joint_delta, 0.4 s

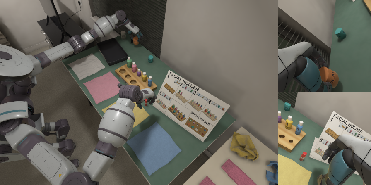R joints 135 65 -86 109 -103 69 -144, 773 -299 185, 0 0 -100, 98 20 0, 48, tips 21 24 153, 30 92 154, 6 92 155. L joints 112 31 -32 39 67 -76 -59, 1039 445 107, 20 11 -97, -66 75 -5, 45, tips 22 -24 153, 30 -89 155, 6 -91 155. Torso joints 280. Base. Camera 506 -806 1054, 25 55 -80, 91 -42 -1

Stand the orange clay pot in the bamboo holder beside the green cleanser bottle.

R500501500501500500500499t500500500i500500500m500500500 L390576524780502458668485t501483497i499511498m500505499 B500500500
